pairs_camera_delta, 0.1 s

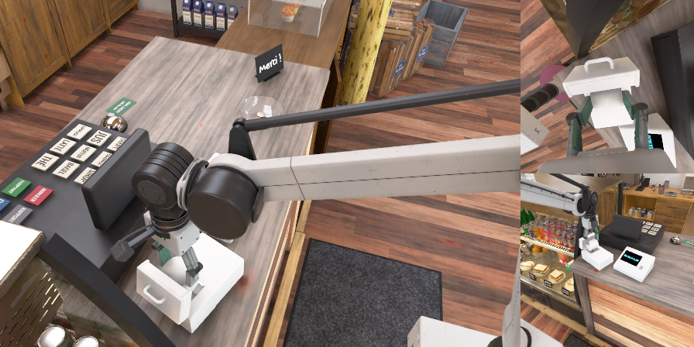R -154 180 799, -5 71 70, -81 -45 39, 56. Camera 820, 5 -71 -70

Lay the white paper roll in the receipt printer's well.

position x=-4 y=+16 z=+11 rotation rx=+0.2 ry=+0.0 rz=-0.2 grip=-10
